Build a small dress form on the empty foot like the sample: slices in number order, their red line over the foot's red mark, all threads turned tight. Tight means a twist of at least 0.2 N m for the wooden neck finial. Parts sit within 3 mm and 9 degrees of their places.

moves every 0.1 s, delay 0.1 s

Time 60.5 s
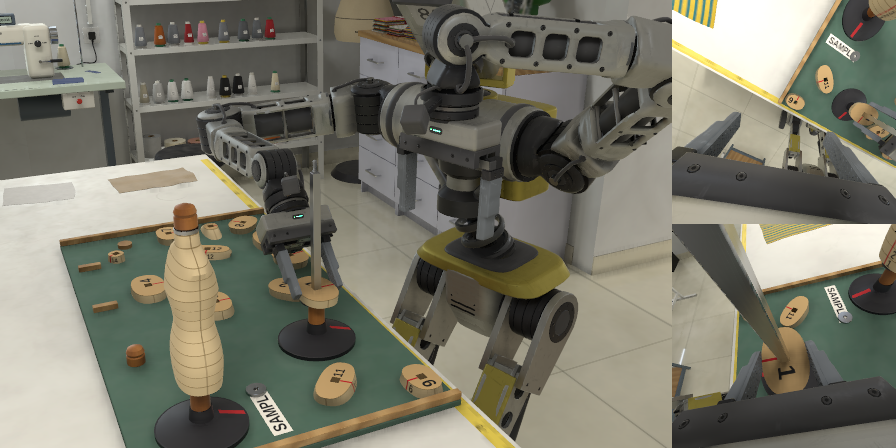C522 R494628500533567433411500455056e444594602 L533584458500600500432500574110e604539472

hold
R500500500500500500517
hold
hold
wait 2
R498498504
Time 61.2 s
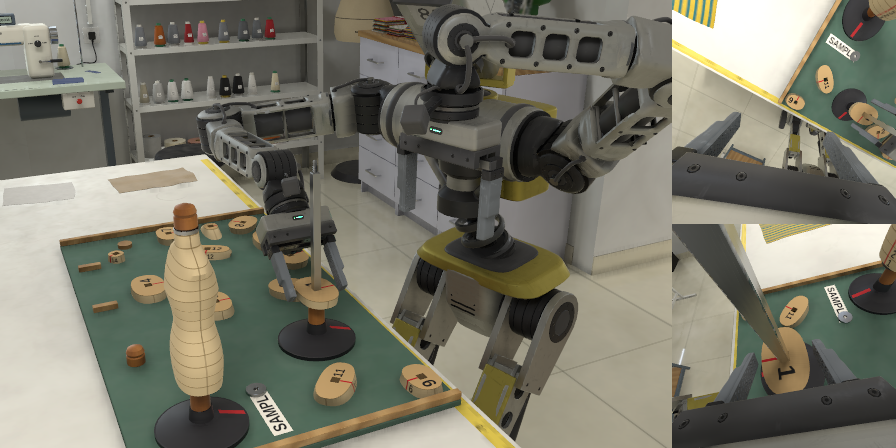C522 R494629500533567433411500455073e444594602 L533584458500600500432500574110e604539472

R495496510
R491492518
R488490524500499500500
R488491528500496500500
R489494529500493500500
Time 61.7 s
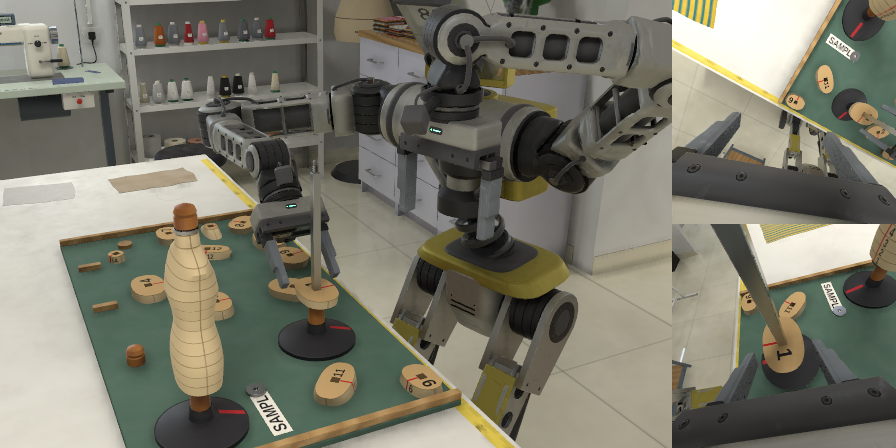C522 R490626507533567433411500455073e443592610 L533584458500600500432500574110e604539472

R491499527501489500500
R494504525501485500500
R496507523500483500500
R497509522500482500503
R498511522500482500500
